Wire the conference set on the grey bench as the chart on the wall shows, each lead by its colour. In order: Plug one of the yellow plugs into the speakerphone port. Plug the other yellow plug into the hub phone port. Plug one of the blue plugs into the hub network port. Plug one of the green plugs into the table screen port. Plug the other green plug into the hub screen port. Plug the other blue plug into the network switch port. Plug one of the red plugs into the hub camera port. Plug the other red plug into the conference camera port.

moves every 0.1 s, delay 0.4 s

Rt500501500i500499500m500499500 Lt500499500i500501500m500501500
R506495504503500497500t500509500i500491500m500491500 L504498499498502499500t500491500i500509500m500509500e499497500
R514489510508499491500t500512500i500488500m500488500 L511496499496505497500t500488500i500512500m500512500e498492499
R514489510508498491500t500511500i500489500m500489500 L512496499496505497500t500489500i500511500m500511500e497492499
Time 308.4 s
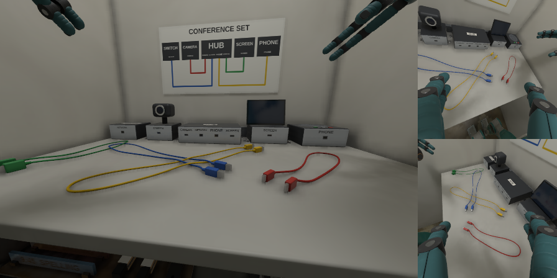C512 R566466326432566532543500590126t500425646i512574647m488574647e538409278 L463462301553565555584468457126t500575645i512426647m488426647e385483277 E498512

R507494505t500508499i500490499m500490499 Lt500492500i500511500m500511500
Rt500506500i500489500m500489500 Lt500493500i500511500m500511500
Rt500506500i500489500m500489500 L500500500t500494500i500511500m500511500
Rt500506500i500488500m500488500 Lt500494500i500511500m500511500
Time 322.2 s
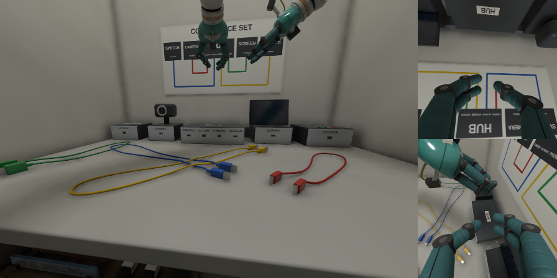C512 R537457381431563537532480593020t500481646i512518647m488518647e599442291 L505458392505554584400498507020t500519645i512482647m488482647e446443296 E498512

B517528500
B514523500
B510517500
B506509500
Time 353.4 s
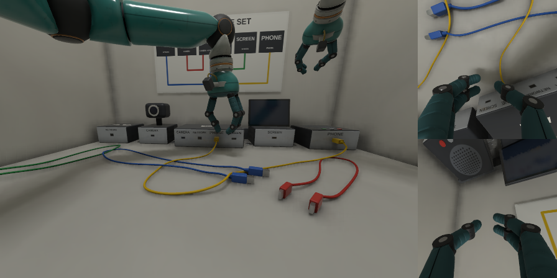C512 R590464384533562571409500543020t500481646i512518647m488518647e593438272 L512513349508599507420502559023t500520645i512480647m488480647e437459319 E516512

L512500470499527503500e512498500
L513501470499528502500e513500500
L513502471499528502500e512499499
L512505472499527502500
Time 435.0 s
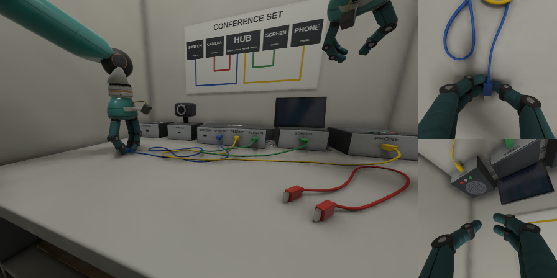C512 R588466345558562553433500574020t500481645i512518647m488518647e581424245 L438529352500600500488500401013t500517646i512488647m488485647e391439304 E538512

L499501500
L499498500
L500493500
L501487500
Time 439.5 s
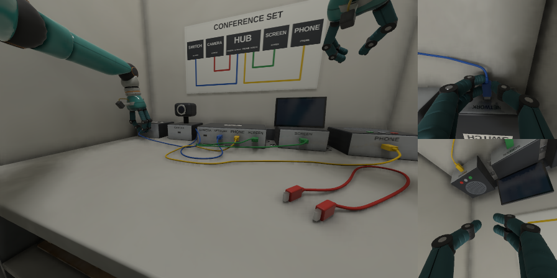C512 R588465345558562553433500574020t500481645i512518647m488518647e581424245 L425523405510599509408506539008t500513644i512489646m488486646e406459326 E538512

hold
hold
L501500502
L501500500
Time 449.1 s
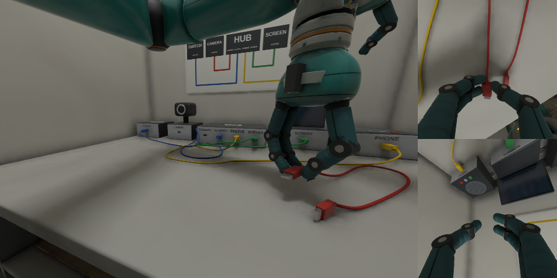C512 R588465345558562553433500574020t500481645i512518647m488518647e581424245 L533519298500600500540500408009t500514644i512489645m488485646e469456337 E538512

L478499531502529499500
L478500530502530499500
L478501530503530499500
L478501531503530499500
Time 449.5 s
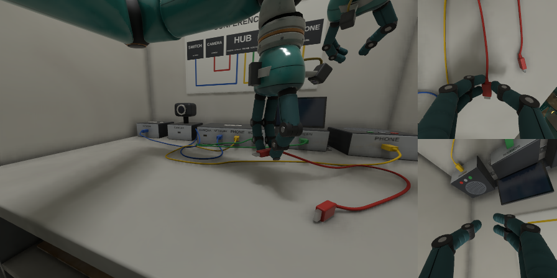C512 R588466345558562553433500574020t500481645i512518647m488518647e581424245 L525516309504600502501502400009t500514644i512489645m488485646e457454339 E538512

L478501531503529499500
L478501530504529499500
L478502530504530499500
L478502530504530499500
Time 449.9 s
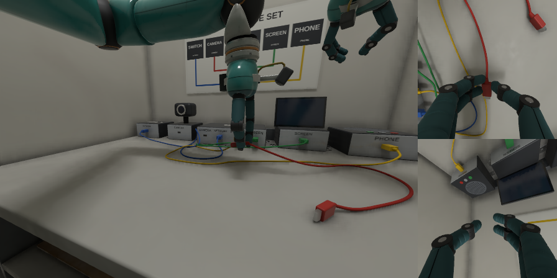C512 R588466345558562553433500574020t500481645i512518647m488518647e581424245 L516516322507600503458506409009t500514644i512489645m488485646e441455338 E538512

L479502531505529499500
L479502531505529500500
L479502531505529500500e480495490
L479503531505530500500
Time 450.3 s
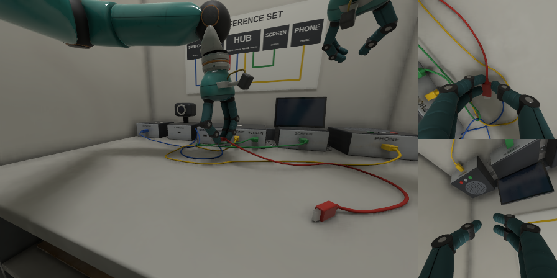C512 R588466345558562553433500574020t500481645i512518647m488518647e581424245 L506517335511599505424511436009t500514644i512489645m488485646e427455335 E538512

L481503531505529500500
L482505531506529500500
L486507528506529500500
L492509525506529500500
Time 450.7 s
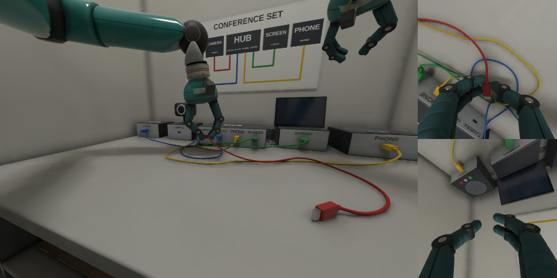C512 R588466345558562553433500574020t500481645i512518647m488518647e581424245 L497518349514599507405516475009t500514644i512489645m488485646e416454331 E538512

L498509519505523500500
L502509513504517500500
L503506507503509500500
hold
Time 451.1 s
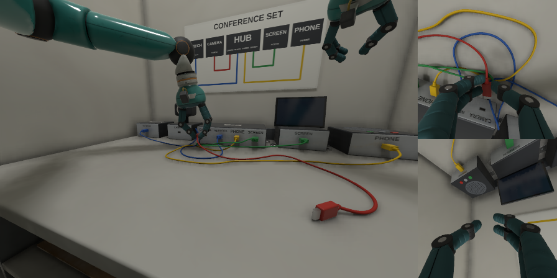C512 R588465345558562553433500574020t500481645i512518647m488518647e581424245 L491520362518598508403516518009t500514644i512489645m488485646e411454328 E538512

L500500500
L500500500500500500500
hold
hold
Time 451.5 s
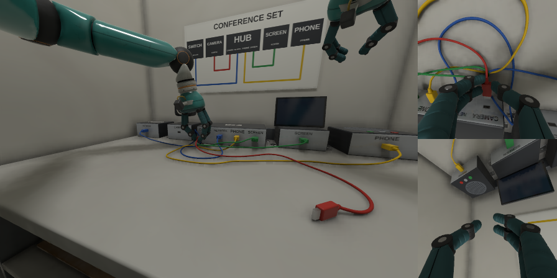C512 R588465345558562553433500574020t500481645i512518647m488518647e581424245 L491523367520598509409515539009t500514644i512489645m488485646e412456329 E538512

L502498504500501499500
L504497508500502498500
L504497510500502498500
L504499511
L503500509
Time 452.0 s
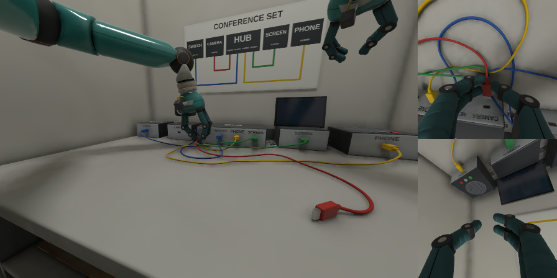C512 R588465345558562553433500574020t500481645i512518647m488518647e581424245 L491523367520598509409515539009t500514644i512489645m488485646e412456329 E538512

L502500506
L502499505
L502499505
L502499508
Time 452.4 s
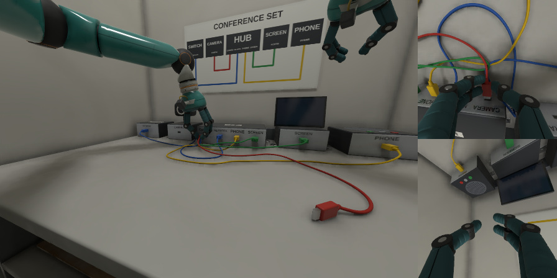C512 R588465345558562553433500574020t500481645i512518647m488518647e581424245 L493522371522597509410517541009t500514644i512489645m488485646e414457330 E538512

L503499509
L503499508
hold
hold
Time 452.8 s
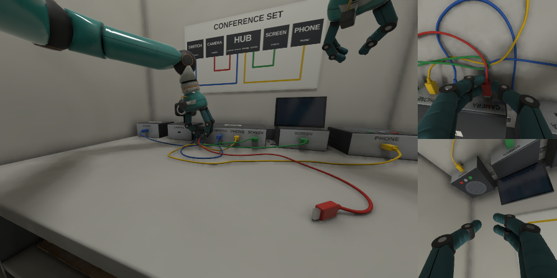C512 R588465345558562553433500574020t500481645i512518647m488518647e581424245 L494522373522597508410517541009t500514644i512489645m488485646e416458332 E538512

L503499508
L503499509
hold
hold
hold
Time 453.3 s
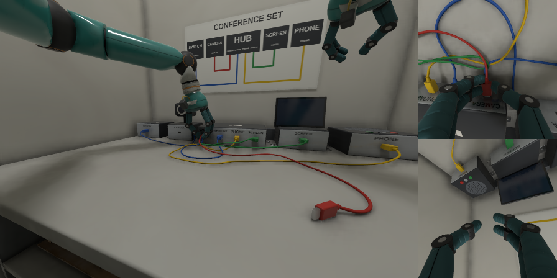C512 R588465345558562553433500574020t500481645i512518647m488518647e581424245 L494522374522597508410517541009t500514644i512489645m488486646e417458332 E538512

E493500
E477500
E461500
E459500
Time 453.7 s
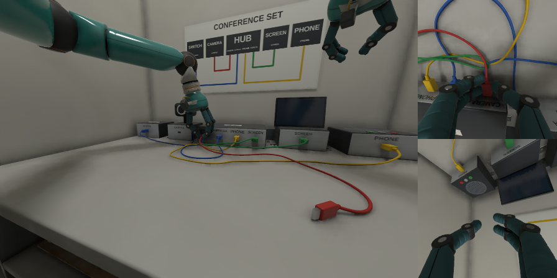C512 R588465345558562553433500574020t500481645i512518647m488518647e581424245 L494522375522597508410517541009t500513644i512489646m488486646e417458333 E538512

L501499506
hold
hold
hold
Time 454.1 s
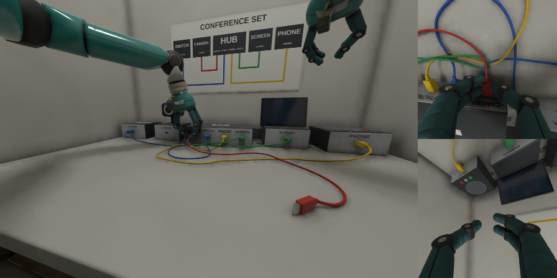C512 R576465354553562559426500567020t500481645i512518647m488518647e579424253 L479522373521597510407517532009t500513644i512489646m488486646e407458324 E532512

hold
hold
hold
L500498506503499500500
hold
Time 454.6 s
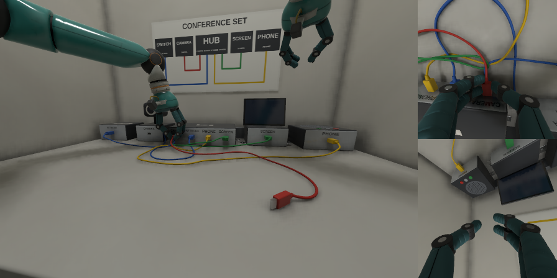C512 R567465359548562562421500561020t500481645i512518647m488518647e577424259 L469522371520597511405517525009t500513644i512489646m488486646e400458317 E528512

L500498505
L500498504m500513495
Lt500489495i500507497m500509497
Lt500500499i500497499m500500499
Lt500508501i500491501m500494501
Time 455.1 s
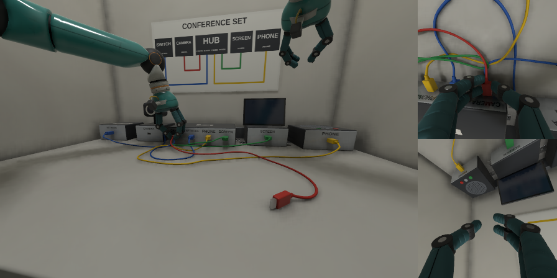C512 R567465359548562562421500561020t500481645i512518647m488518647e577424259 L469522371520597513404516525009t500513644i512489646m488485646e400458316 E528512

Lt500509501i500490501m500494500
L500499503t500509502i500491502m500494501
Lt500506501i500495501m500497500
Lt500504500i500499500m500499500
Lt500503500i500501500
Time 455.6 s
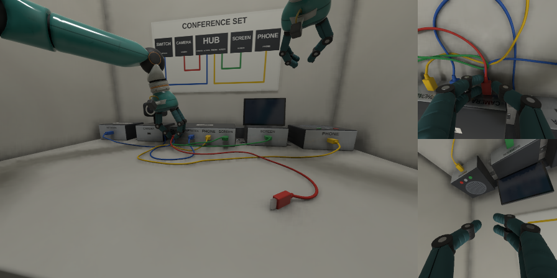C512 R567465359548562562421500561020t500481645i512518647m488518647e577424259 L469522372520597514404516525017t500517645i512483646m488482646e400458316 E528512

Lm500501500
L499499499t500501500i500501500
L499494498t500500501
L500487497t500499500
L500479498t500497500e499490497
